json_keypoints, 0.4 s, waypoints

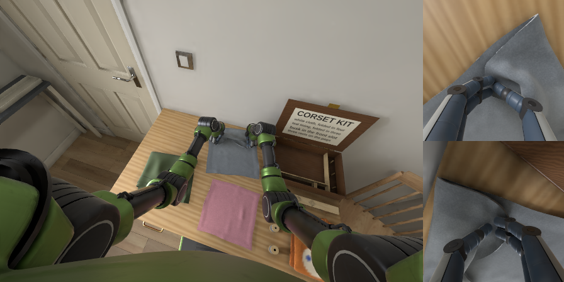R 641 -144 825, 0 -1 -100, -88 -47 0, 2, tips 0 -10 146, 12 9 146, -12 9 146. L 633 51 822, 0 0 -100, 77 -64 0, 0, tips 0 8 144, 12 -7 146, -12 -7 146. Base. Head 8 58. Camera 102 9 1669, 52 7 -85, 14 -99 0
{"right": {"points": [640.3, -143.6, 944.6, 650.4, -139.0, 824.6, 630.6, -149.5, 824.6], "thumb": [0.0, -10.5, 145.6], "index": [11.5, 8.8, 146.0], "middle": [-11.5, 9.2, 146.4]}, "left": {"points": [632.7, 50.5, 942.4, 640.5, 44.3, 822.4, 625.2, 57.1, 822.4], "thumb": [0.0, 7.8, 144.5], "index": [11.5, -7.2, 146.1], "middle": [-11.5, -7.4, 146.0]}, "base": [0.0, 0.0, 0.000], "head": [0.141, 1.011]}

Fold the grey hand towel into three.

{"right": {"points": [632.8, -151.6, 943.7, 643.3, -146.8, 823.7, 622.7, -157.8, 823.7], "thumb": [0.0, -10.8, 146.1], "index": [11.5, 9.3, 146.1], "middle": [-11.5, 10.1, 146.6]}, "left": {"points": [625.2, 60.5, 941.0, 632.9, 54.2, 821.0, 617.6, 67.0, 821.0], "thumb": [0.0, 8.8, 144.9], "index": [11.5, -8.1, 146.5], "middle": [-11.5, -8.4, 146.5]}, "base": [0.1, 0.1, 0.000], "head": [0.138, 1.011]}
